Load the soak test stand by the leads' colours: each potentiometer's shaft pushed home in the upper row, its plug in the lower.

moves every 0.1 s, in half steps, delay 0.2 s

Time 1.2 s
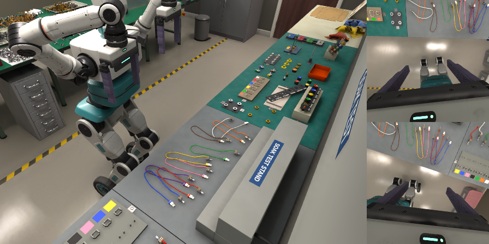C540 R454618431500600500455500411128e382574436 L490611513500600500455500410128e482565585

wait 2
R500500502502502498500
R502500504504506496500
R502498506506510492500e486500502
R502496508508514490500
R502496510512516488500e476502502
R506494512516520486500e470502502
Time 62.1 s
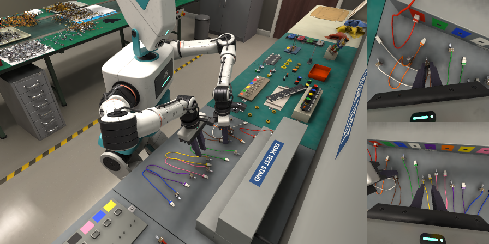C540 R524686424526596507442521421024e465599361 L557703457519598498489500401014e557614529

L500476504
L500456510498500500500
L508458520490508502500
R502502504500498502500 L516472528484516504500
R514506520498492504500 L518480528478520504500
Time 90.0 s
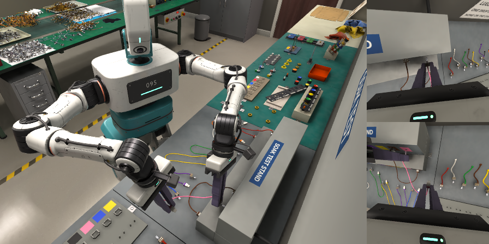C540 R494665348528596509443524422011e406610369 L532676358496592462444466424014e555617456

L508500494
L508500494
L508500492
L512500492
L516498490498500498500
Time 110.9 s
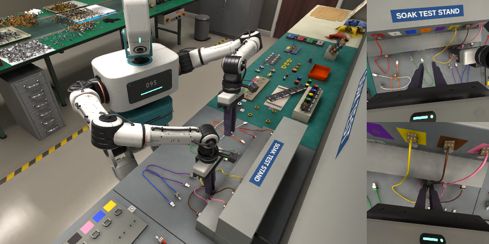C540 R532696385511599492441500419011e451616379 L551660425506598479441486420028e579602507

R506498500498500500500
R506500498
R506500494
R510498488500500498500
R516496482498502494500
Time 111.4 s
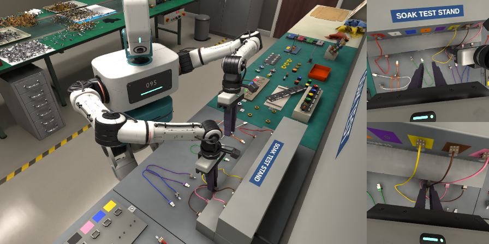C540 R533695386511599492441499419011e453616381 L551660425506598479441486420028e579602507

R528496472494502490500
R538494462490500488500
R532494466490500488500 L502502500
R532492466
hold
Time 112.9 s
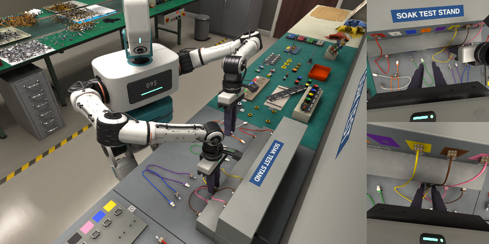C540 R534695385511599492441500419024e453616381 L551660425506598479441486420028e579602507

R496476502 L510514516502502500500e502500516
R494452504500500500503 L522528534504504498500
R490434508500500500503 L532540552506506498500
R486428512498500498503 L540552564508508498500
R482442514498500496503 L546556570508510498500
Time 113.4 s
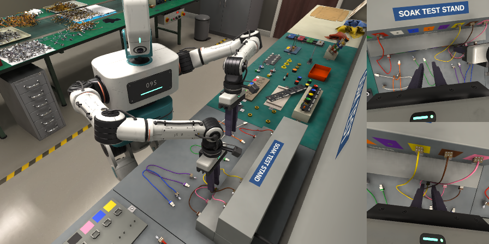C540 R533688386511599492441500419024e451611381 L554664430507598480439488421028e580605514

R480464514498500496500 L546558574508510496500
R488482508 L546560574508508496500
L546560572508508496500
R500500500 L544560562508510496500
L538558548506508496500
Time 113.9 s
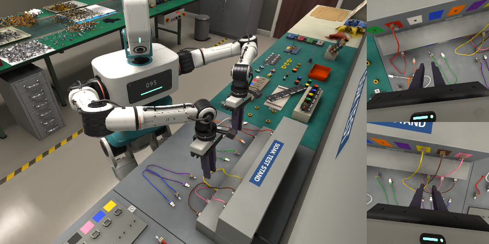C540 R529677388514598490441500419027e446606379 L567681450507599486433495426024e582618534

L526550526504506496500
L514538504504504498500e502504500
L506522496e504496490
Le502498496
hold
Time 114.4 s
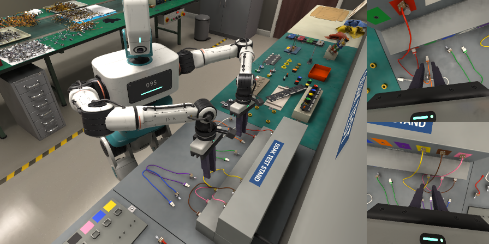C540 R529677388514599490441500419027e447606379 L574694458509599490428500431024e581622539

L500500500
hold
hold
L502514500
L504530498
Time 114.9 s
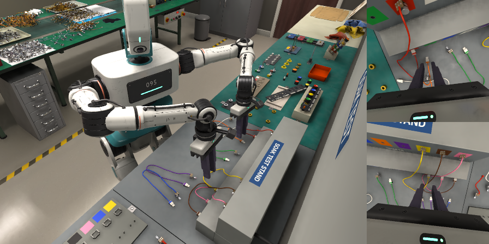C540 R529677388514599490441500419027e447606380 L574694458509599490428500431024e581622538

L504534496
L502528498
L502522498
L502518498
hold
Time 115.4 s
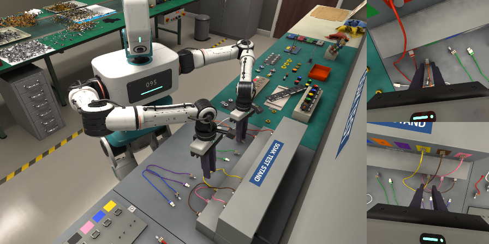C540 R529677388514599490441500419027e447606380 L575702458509599491428500431024e581624537

hold
L500500500500500498476
hold
L500500502500500500500
hold
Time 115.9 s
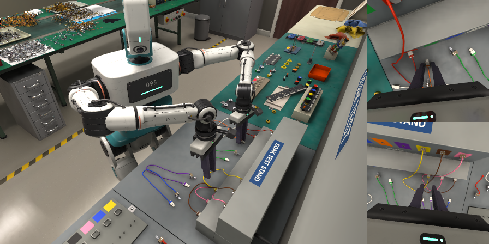C540 R529677388514599490441500419027e447606380 L575703457510599491428501431012e582625537

L500498500500502500500
L496492498500516500500
L492486498500528500500
L486488498500534500500
L482494498500534500500
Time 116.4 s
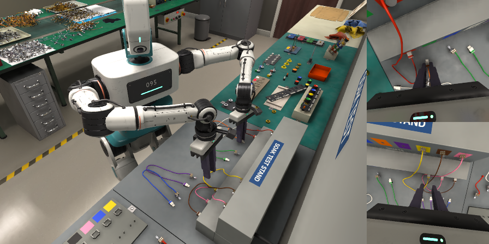C540 R529677388514599490441500419027e447606379 L574702457509599489421501439011e581624538

L478498498500534500500e498492500
Re500494504 L478498498500534500500
L478498498500534500500
L478500498500534502500
L478502498500536502500
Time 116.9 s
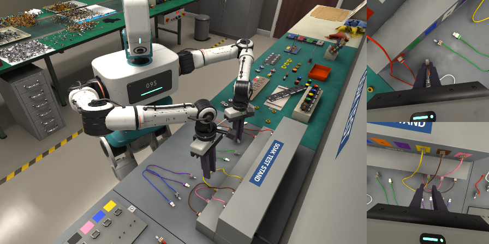C540 R529676388514599490441500419027e446605380 L569701457505599487405501469011e581623538

L478500498500534500500
L478500498500534500500
L478500496500534500500
L478500496500534500500
L478500498500534500500
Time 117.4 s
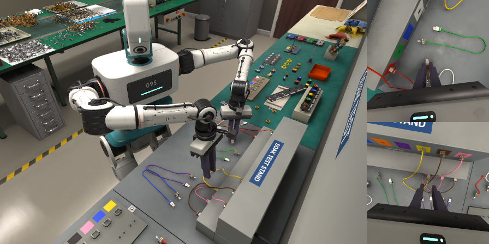C540 R529677388514599490441500419027e446605380 L563701456500599486400500502011e581623537

L478500498500534500500
L478500498500534500500
L478500496500534502500
L478502496500532502500
L484510496500522500500
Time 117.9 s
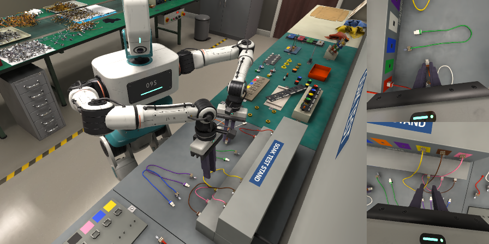C540 R529677388514599490441500419027e446605380 L556701455495599487406500535011e582623535

L490516496500510500513
L496512498500502500500
hold
hold
L500496500
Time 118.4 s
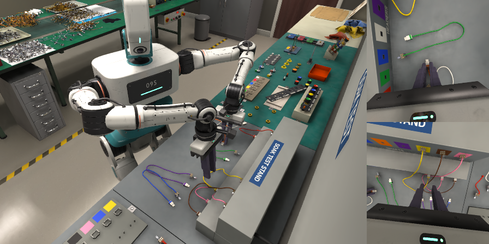C540 R529677388514599490441500419027e446605380 L554703455494599488410500544024e582624533

L502478502
L502460504
L502456506
L502462506
L502478504
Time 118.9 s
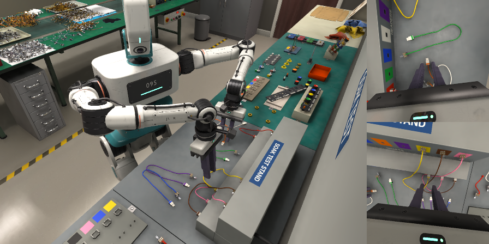C540 R529677388514599490441500419027e446605380 L554696455494599487410500544024e582622535

hold
hold
hold
hold
R484488496504512498500 L496484490498492500500e500486494
R470474492508524494500 L490464482498482500500
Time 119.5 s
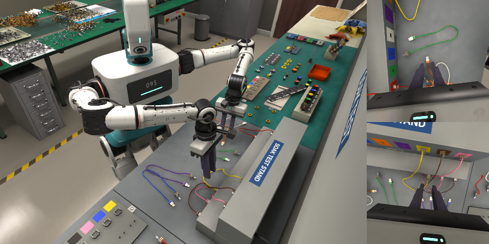C540 R529677388514599490441500419027e446605380 L555693456494599488410500544024e582622536

R462468490508528490500 L486450474498476500500
R462470492508530490500 L486444470498472500500
R462470492510532492500 L484440468498470500500
R462468490510532490500 L484438468498470500500
R462468488508530490500 L484436468498470500500e494456462
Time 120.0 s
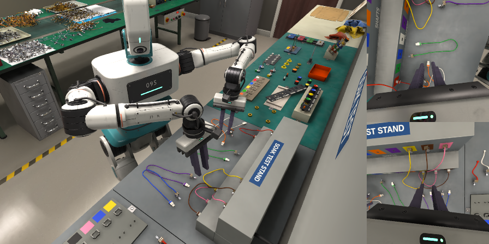C540 R520669386520598493422511439027e433601375 L551680449497599485402501522024e582614529

R464470490506528490500 L484438470498472500500
R478482496 L486444470498474500500
R494496498500504500500 L488454476498478500500
L494474486498486500500
hold
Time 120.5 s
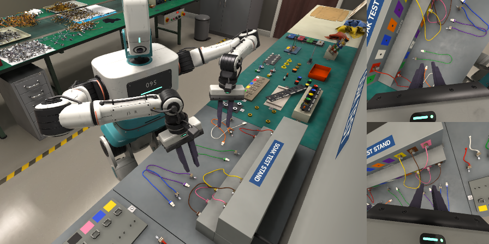C540 R512663384525596493413520455027e422599373 L547664441502598483400501496024e580604519

hold
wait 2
B500500501
B500500508
L500500500 B500500521
B500500536
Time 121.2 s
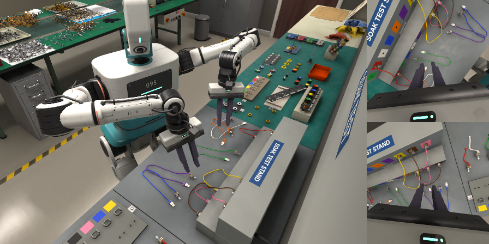C540 R513663384525597493413519455027e423599373 L547663440503598482400501494024e580603520

R502500502 L502500502 B500500549
B500500559
R502500502 L500500502 B500500566
B500500569
B500500570
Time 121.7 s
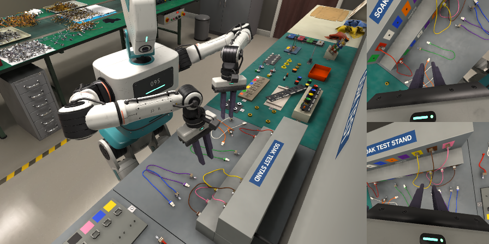C540 R531663397526597498422519440027e447599370 L554663458506598483403501476024e571604544

B500500567
B500500560
L500500500502500500500 B500500551
B500500539
R498500498 L500500498 B500500525
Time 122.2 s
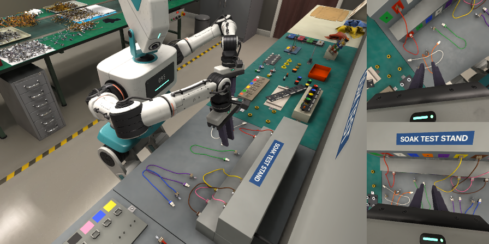C540 R551663420525597504440519423027e476599373 L559663485510598485412501453024e554603572

B500500511
hold
R500500498 L500500498
hold
hold
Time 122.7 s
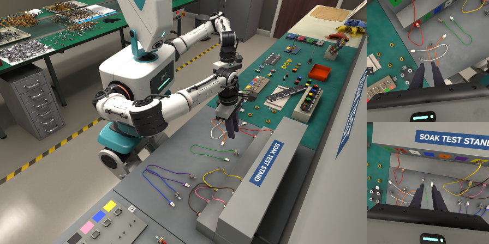C540 R555663426525597506445519419027e481599374 L559663492511598486415502447024e551603576

hold
R486514488500500500497 L500510478500492500503
R470528472 L500522454498482500500
R458540458502502500500 L502530432498474498500
R450548452 L502534420498470498500
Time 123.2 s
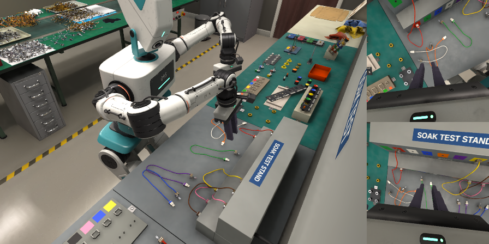C540 R552666423525597505445519419027e478601371 L559665487511598486419501442024e553602571

R444556446500502500500 L500540414498468500500e524484404
R442556446500502500500 L500542410496466498500e518488400
R446552450 L502540408496466498500e512494396
R452546454502502500500 L502540410496466498500
R462536464 L502540410496464496500
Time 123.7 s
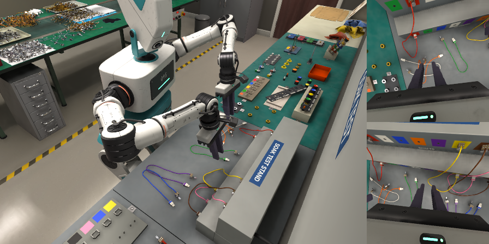C540 R537681409526596506444520420024e461610359 L559676463516598490441501419027e559599543

R474524476e472510492 L500542412496464498500
R488512488 L504544420496468498500
L506546434498472498500
L508542458498478498500
R500500500 L510536480498484498500
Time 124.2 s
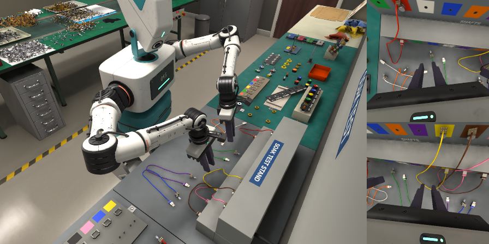C540 R531686404526596507443521421024e453614355 L560688440521598494469501405027e557604516

L508520494
hold
L500500500
hold
hold
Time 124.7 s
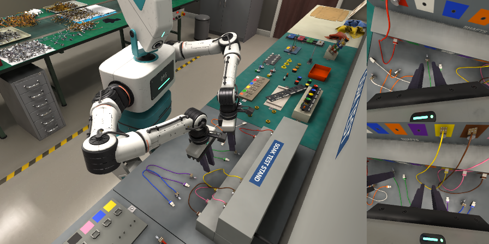C540 R531686404526596507443521421024e453614356 L561693438522597495476500403027e557607512

L506512500500502504500
L510524500502504508500
L508530500502504506500
L506528498e500508494
L504524498e500508494
L504518498e502512496
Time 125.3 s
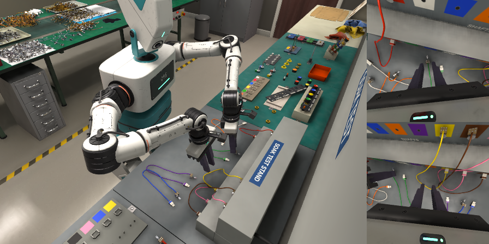C540 R531686404526596507443521421024e453614356 L563699438518598496474500403027e558611512

L504516498e502510500
L502512500e500504498
L500506500
L500502500
L502500500500500500473
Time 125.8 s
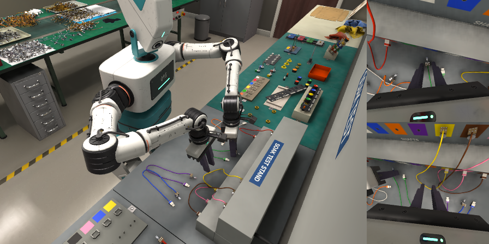C540 R531686404526596507443521421024e453614356 L563703437518598495474500403027e558613511

hold
L500500500
hold
hold
hold
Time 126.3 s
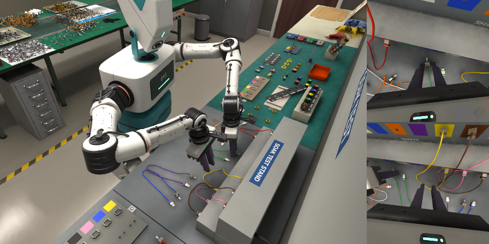C540 R531686404526596507443521421024e453614356 L564703437518598495474500403015e558613511

L500496500
L496478502
L494458504498500500500
L494450504492504502500
R502500502 L496452506484510506500
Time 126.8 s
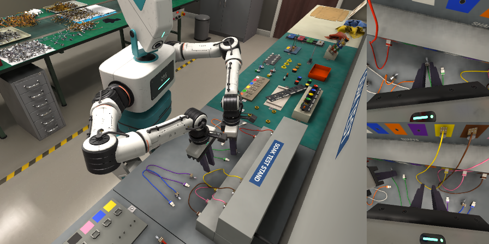C540 R531686404526596507443521421024e453614356 L563698437519598495474500403014e558610513

R510502518496496502500 L498458508478514510500
R522504536494490506500 L502462510476518510500
R534506552492484508500 L510472516474518512500e514506584
R540508564490480508500 L516480522474516514500e512520590
R544508570490478508500 L520486526474516514500
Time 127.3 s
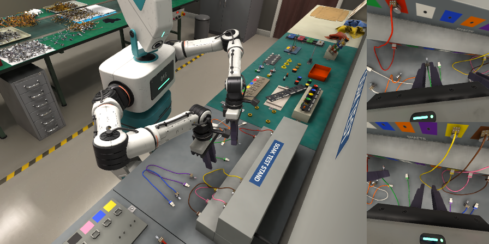C540 R536687411522597505448516416024e464611359 L563687440508596473462478410014e562609532

R546510572490478510500 L522490528476518514500
R544514564490480508500e586488566 L524492528476518514500
R540518550490482504500e568496558 L526494528476516514500
R526524526492486504500e544508538 L524494528478516514500
R514528506494490502500 L520494524482514512500
